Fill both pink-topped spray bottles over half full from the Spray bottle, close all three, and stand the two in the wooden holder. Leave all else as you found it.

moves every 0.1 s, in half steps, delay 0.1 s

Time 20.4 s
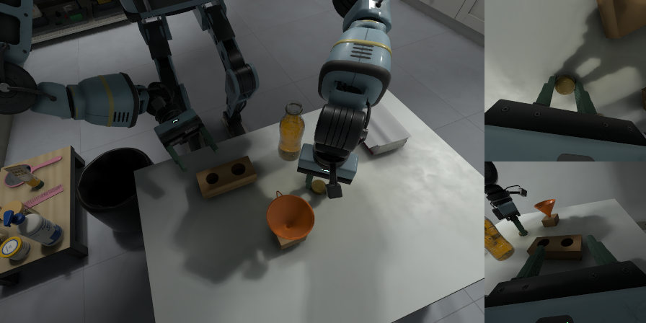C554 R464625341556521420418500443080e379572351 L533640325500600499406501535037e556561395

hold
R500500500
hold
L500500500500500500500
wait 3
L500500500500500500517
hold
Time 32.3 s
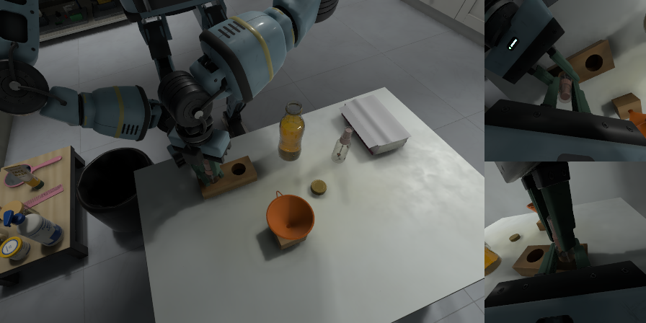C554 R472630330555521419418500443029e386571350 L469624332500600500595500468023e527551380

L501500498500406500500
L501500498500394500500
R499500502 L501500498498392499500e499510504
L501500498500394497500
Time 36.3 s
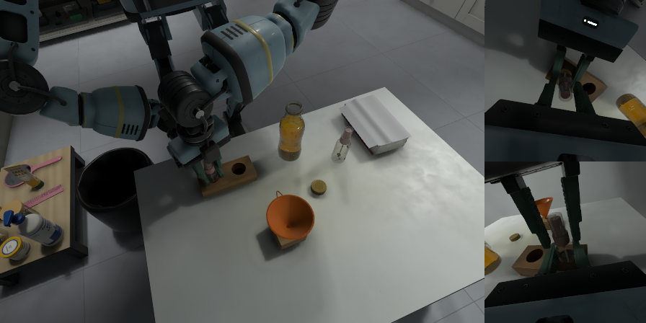C554 R472630330555521419417500444028e386571350 L469624332500600500590500544034e527554381

L500500500499606502500
L501498498500584500500
R500500500 L500500500502540501500
L500500500500510500500
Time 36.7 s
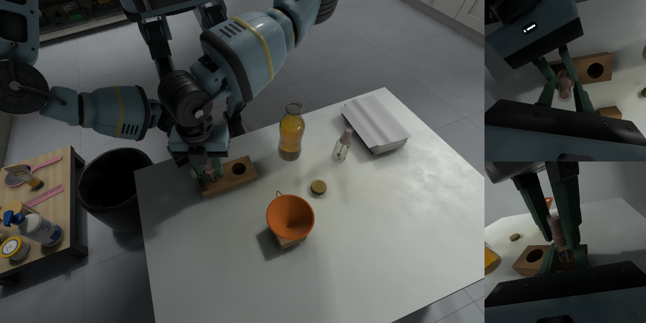C554 R472630330555521419417500444028e386571350 L469624332500600500599500488034e527552380

hold
hold
L500500500500500500482
hold
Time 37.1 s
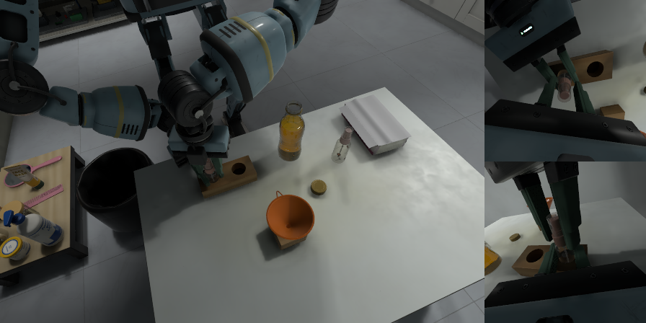C554 R472630330555521419417500444028e386571350 L469624332500600500599500488031e527552380

hold
hold
L500500500500474500500
L500500500500432500500
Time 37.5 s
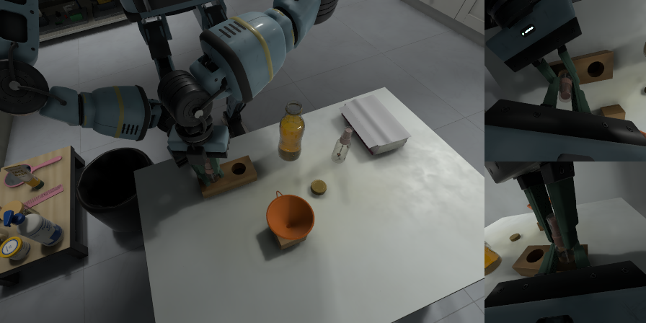C554 R472630330555521419417500444028e386571350 L469624332500600500600500495023e527552380

L500500500500404500490e499510504
L502500501501394498500
L502500501501392498500
L502500501500392497500
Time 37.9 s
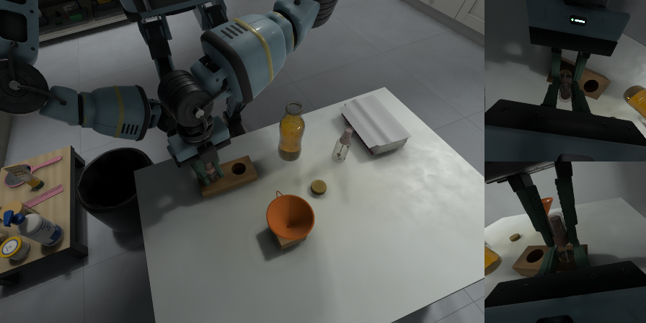C554 R472630330555521419417500444028e386571350 L469624332499600500576500565023e527555382

L503500502500394497500e501512506
L503500502500394497500
L503500502501392498500
L500500503501392498500
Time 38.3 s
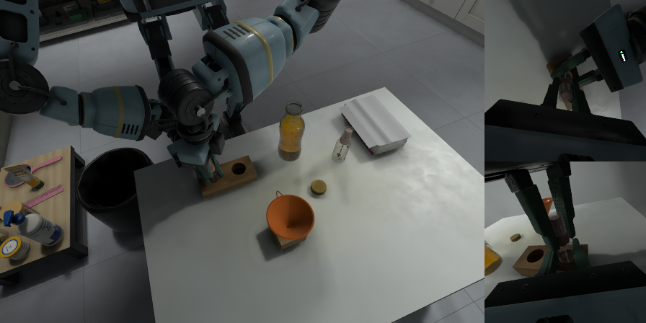C554 R473630330555521419417501444028e386571350 L469624333499600499505501600023e527559384

L500500503502394497500e495514506
L500500503502394497500
L500498503502392497500
L499498504502392497500
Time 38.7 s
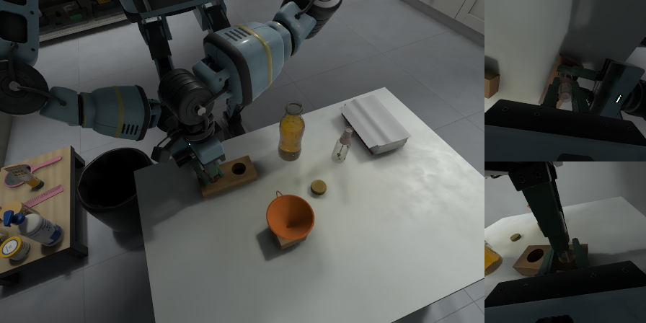C554 R473630330555521419417501444028e386571349 L469624333499600499432500573023e526563385

L499500504501392498500
L499500504501394498500e487516510
L498498503504418498500
L499494502503460500500
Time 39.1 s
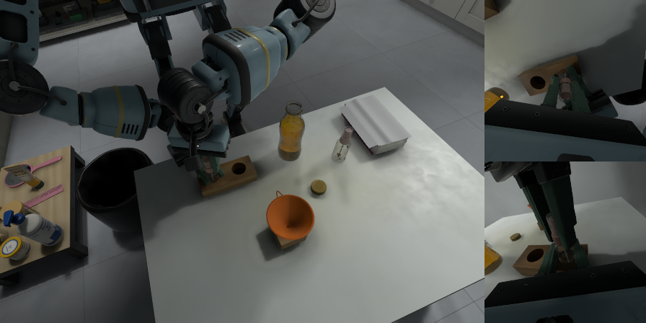C554 R472630330555521419417500444028e386571350 L469623333500600500400500508023e524566388

L499494502
L499496502
hold
hold
R501500498500500500528 L499478502
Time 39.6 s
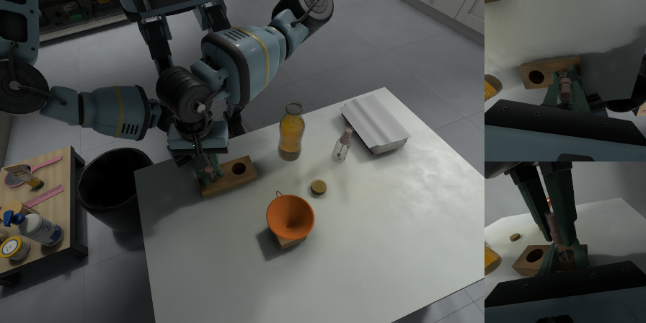C554 R472630330555521419417500444028e386571350 L469623333500600500400500503023e524567388

R499500502 L499454502
R492496511 L498428499
R483492525 L502412497
R476486535504500501500 L524414491498506506500e534468485
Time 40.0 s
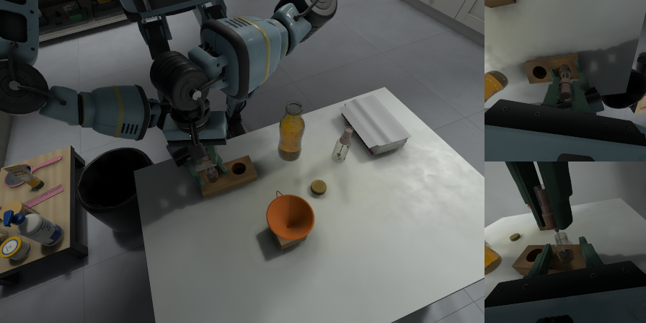C554 R471629331555521419417500444056e384571350 L469611333500600500400500503023e526562385

R473480535508500506500 L551434489497512510500e562478497
R488458513518500513500 L578468487496516515500e582494515
R501438486528500519500 L595496487494518518500
R513426470536500522500e486416452 L604512486495520519500
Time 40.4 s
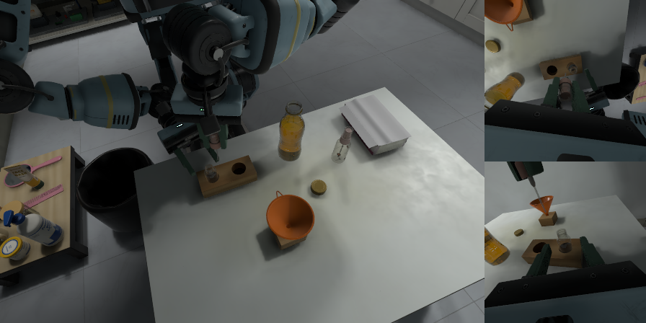C554 R467622336553532422417500444056e378564346 L482600331491600497401492513023e542560388

R517426468537500523500e499408452 L604520486495520519500
R520426477535500524500 L602522485495520519500
R516432489533500523500 L602522487495520519500
R513446500527498518500 L602522487498518519500
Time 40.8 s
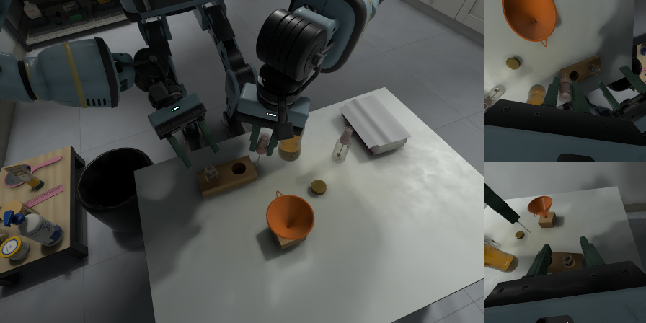C554 R471606330545560434417499444056e379546337 L505604328476597496407478528023e557562397

R506462505519498512500 L602522487498518519500
R502482504511500506500 L602522487498520519500
L602520487498520519500
L598516489498518519500
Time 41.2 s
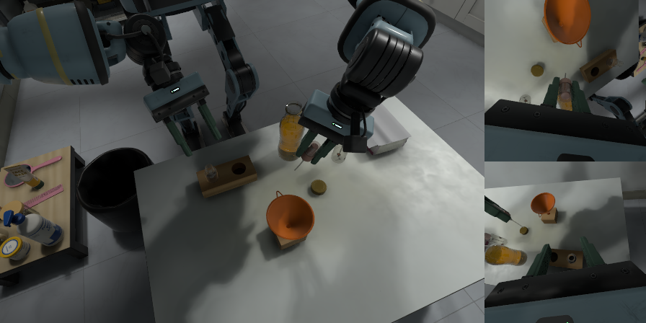C554 R472599331540571442418500443056e380540335 L527608325462593499416466541023e564560401

L594514489499518517500
L576512490502516514500
L555508494501512508500
L530504497500506503500
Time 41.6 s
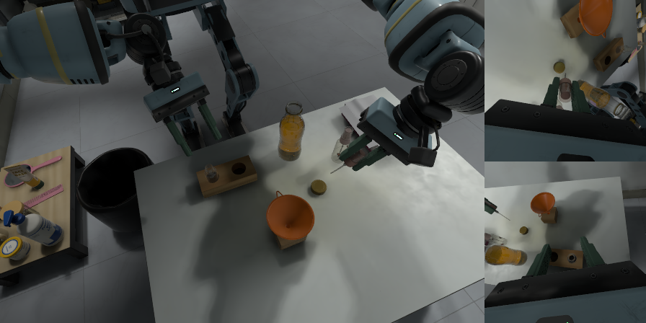C554 R472599331540571442418500443056e380540335 L546611323451587505426455551023e562555396

L510500500500502500500
hold
hold
hold
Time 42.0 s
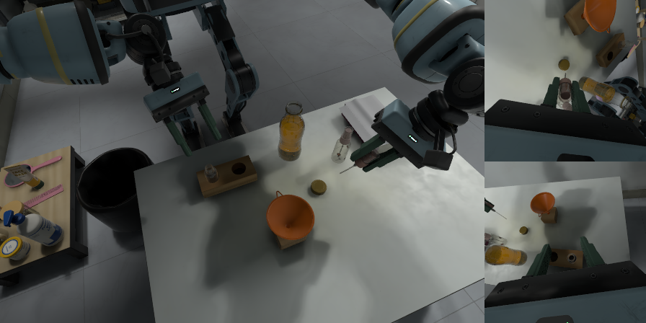C554 R472599331540571442418500443056e380540335 L548612323451587506427455552023e561554395

hold
hold
R500500497
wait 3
R517504488500500500540
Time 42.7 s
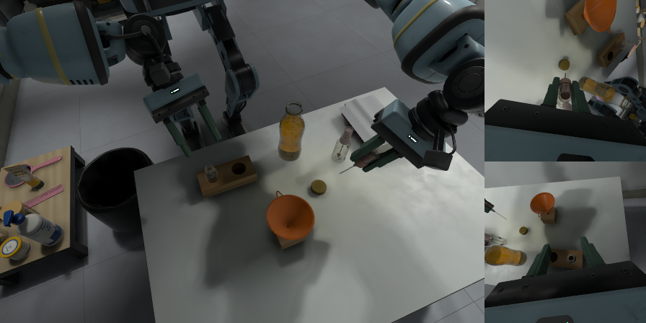C554 R472599330540571442418500443056e380540335 L548612323451587506427455552023e561554395

R535510474500500500540
R557518458500502500539
R576524447e569504492
R583526440
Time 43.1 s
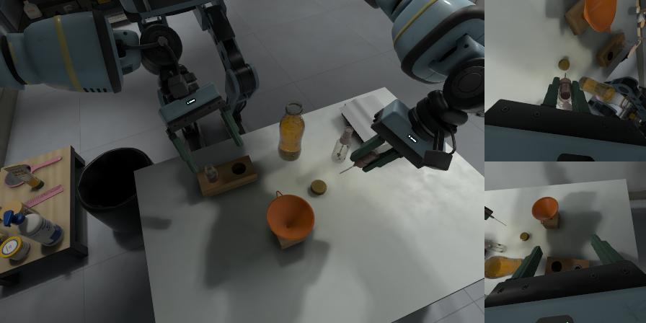C554 R483603322540571442417500444104e391541334 L548612323451587506427455552023e561554395

R584526439
R584526439
R579524442
R565518454
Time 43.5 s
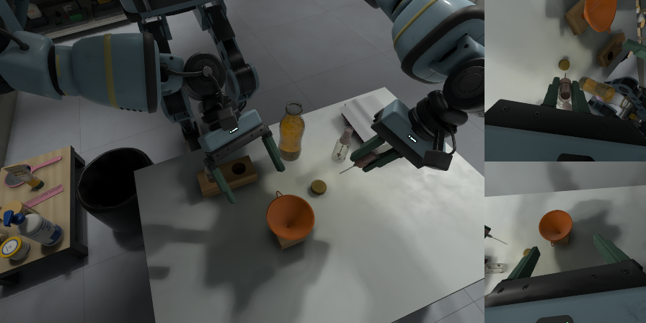C554 R502609309539571442417500444104e407544335 L548612323451587506427455552023e561554395

R544512468
R522506484
R506502495
hold
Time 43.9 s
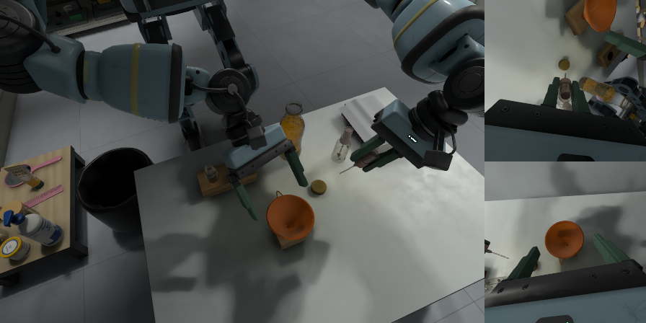C554 R508610305540571442417500444104e413545336 L548612323451587506427455552023e561554395

hold
R508512493
R514522485
R519532479
R522536474
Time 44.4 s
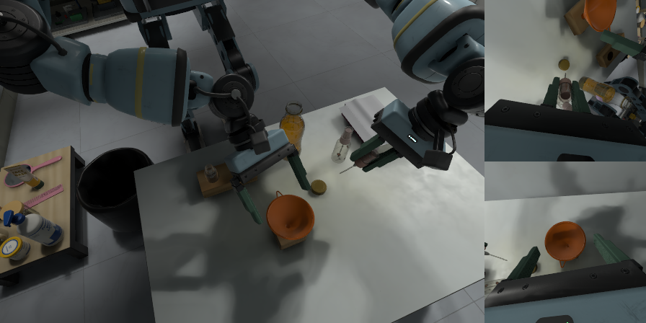C554 R510613302540571442417500444104e417547338 L548612323451587506427455552023e561554395

R520534477
R513524482
R506510489
hold
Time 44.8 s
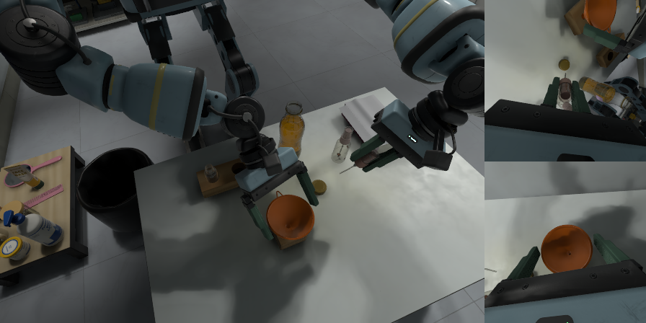C554 R514620298540571441417500444104e422550341 L548612323451587506427455552023e561554395

hold
R500500500500500500482
hold
hold
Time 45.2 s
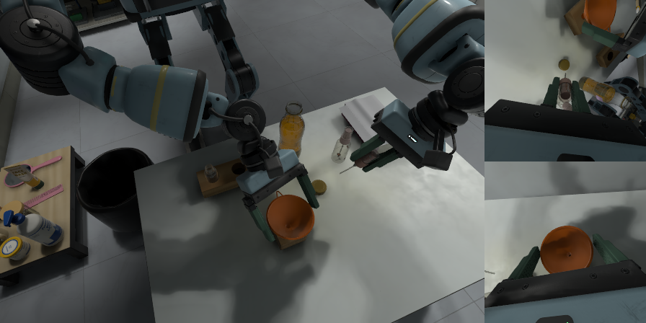C554 R514620298540571441417500444090e422550341 L548612323451587506427455552023e561554395

hold
R499498502
R499482502
R500462500
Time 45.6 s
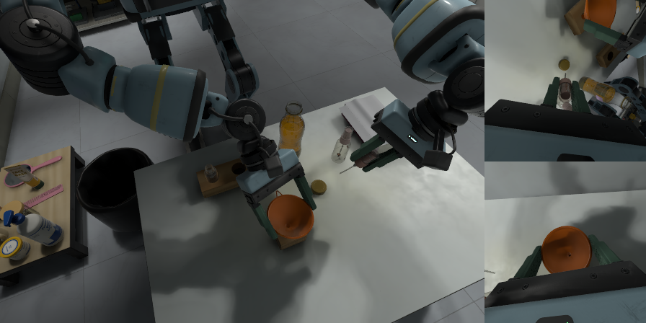C554 R513618298540571442417500444087e421549340 L548612323451587506427455552023e561554395

R500444500
R495436504e483458482
R474436521e461456478
R451440538e440462477
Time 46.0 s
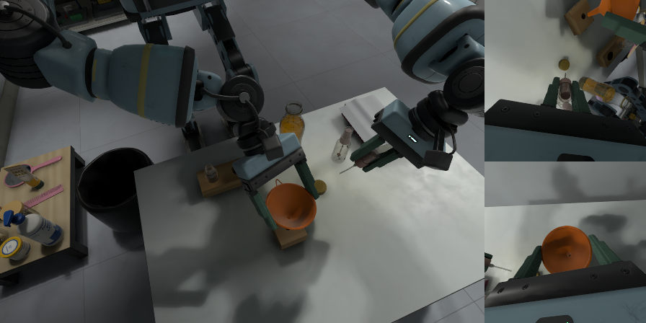C554 R511605300540571441417500444087e416541336 L548612323451587506427455552023e561554395

R434452553e427472480
R424464560e422480486
R420474565e423486492
R419480567e427490497
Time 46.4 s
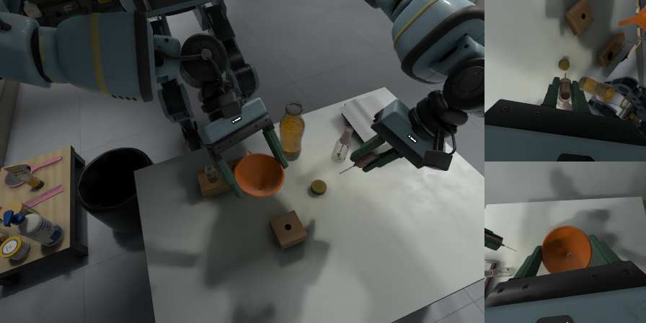C554 R495597312540571441417500444087e400536333 L548612323451587506427455552023e561554395

R418488568e429496501
R418494565e431500505
R422506563e438508508
R432518556e449516511
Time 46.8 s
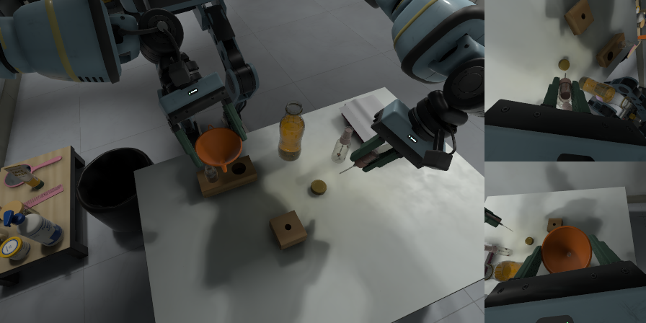C554 R477595327540571441417500444087e385536334 L548612323451587506427455552023e561554395

R455530536e467522510
R479530517e487520508
R492522507500500500500e498512503
hold
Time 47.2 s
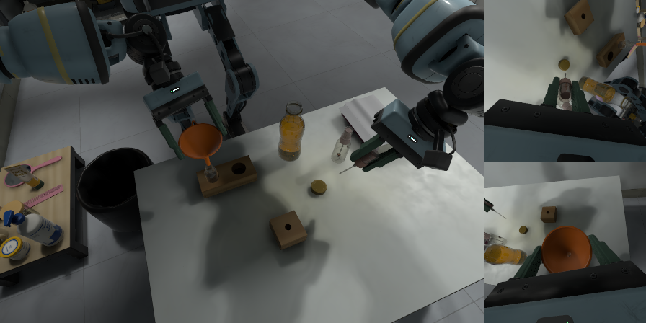C554 R471600332540571442417500444087e381540335 L548612323451587506427455552023e561554395

hold
hold
R501502498
R501504498
R501508498
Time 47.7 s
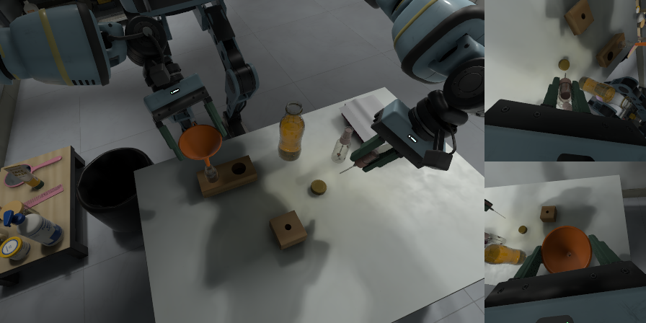C554 R471601331540571441417500444087e381540335 L548612323451587506427455552023e561554396

R500510500
R500512500
R500512500
R500510500
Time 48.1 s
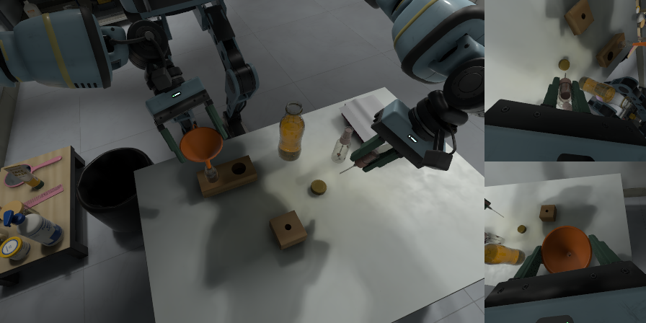C554 R471603331540571442417500444087e381541335 L548612323451587506427455552023e561554395

R500510500
R500512500
R500512500
R500510500
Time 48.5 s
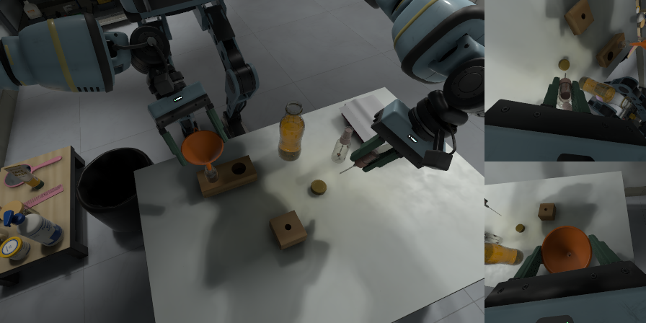C554 R471605331540571441417500444087e381543336 L548612323451587506427455552023e561554395

R500510500
R500512500
R500512500
R500510500
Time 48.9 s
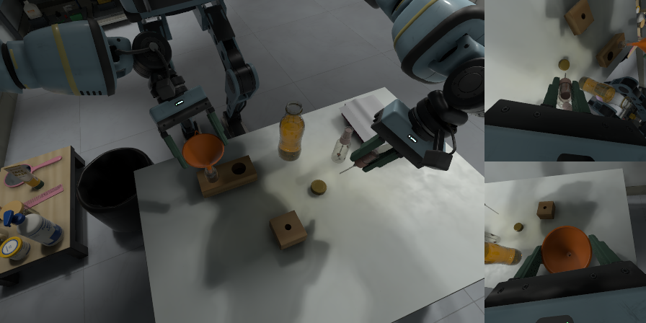C554 R471608331540571441417500444087e381545336 L548612323451587506427455552023e561554395

R500510500
R500512500
R499510502
R499506502
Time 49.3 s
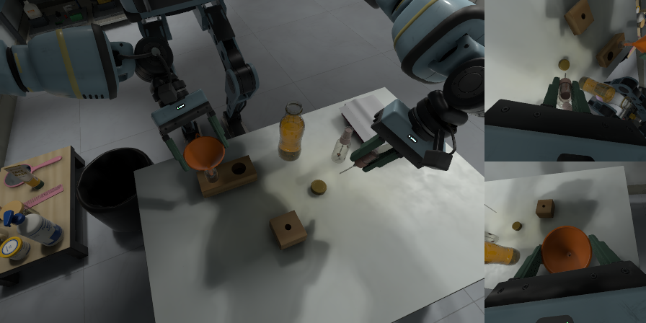C554 R471610331540571442417500444087e381546337 L548612323451587506427455552023e561554395

R500502500
hold
hold
R500500500500500500517
hold
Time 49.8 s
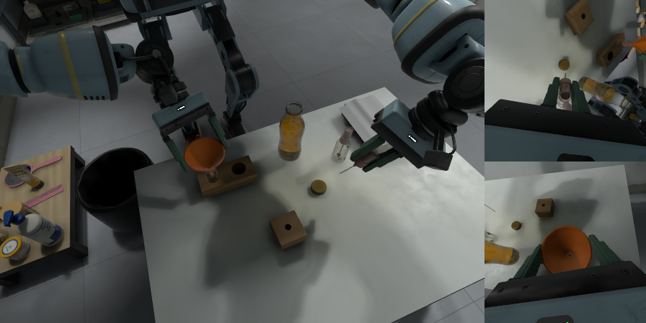C554 R471611331540571441417500444087e381546337 L548612323451587506427455552023e561554395

hold
hold
R498496503
R490484513
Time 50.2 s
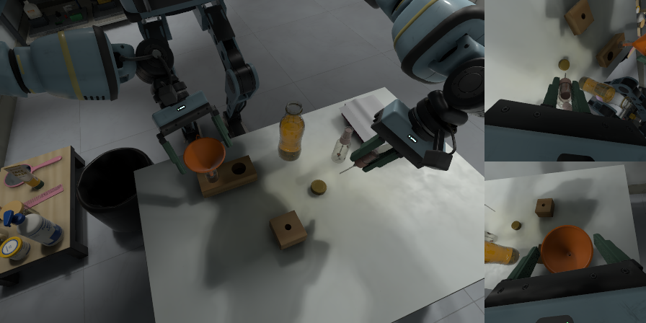C554 R471610332540571442417500444104e381546337 L548612323451587506427455552023e561554395

R485470524
R482458534498500499500
R494452541495498496500
R528450546490494493500
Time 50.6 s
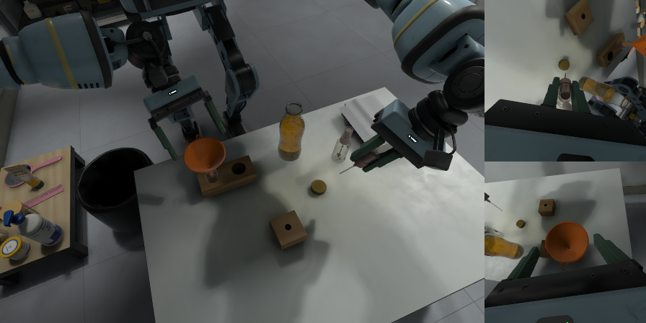C554 R468602339541569441418500443104e379544337 L548612323451587506427455552023e561554395

R561460552487492490500e572514492
R582486547486492489500e594530499
R591514542484492488500e598544509
R589536538485492486500e593552520
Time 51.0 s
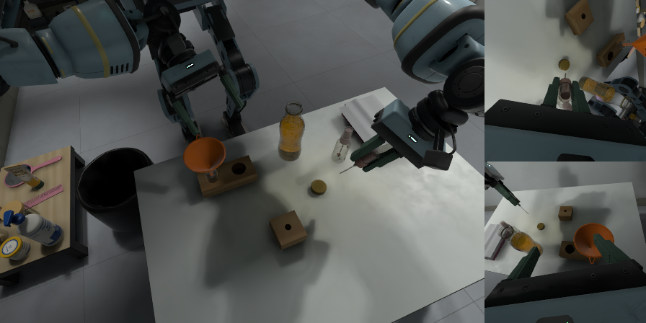C554 R484598349550559437421500438104e397550337 L548612324451587506427455552023e561554395

R585550534487492488500
R579558532486492489500
R574564531484492488500
R568568529484492488500
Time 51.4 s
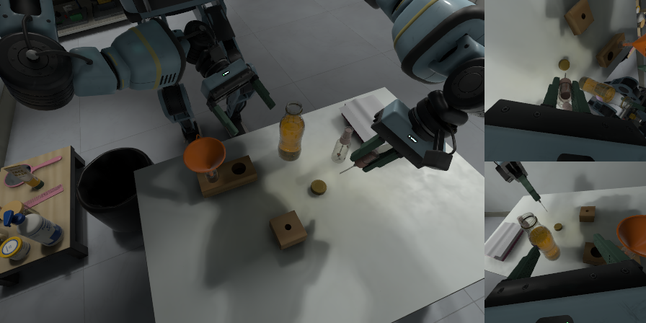C554 R502610356559547434425501434104e414562344 L548612323451587506427455552023e561554396

R559562528487492490500
R543548523490494493500
R528530513494496495500
R512514507
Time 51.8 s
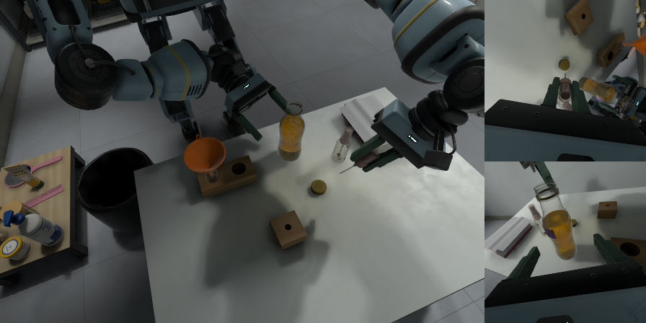C554 R512621361564537433428500431104e422570352 L548612323451587506427455552023e561555396

hold
hold
R511510486500498500472e507492498
R523520473
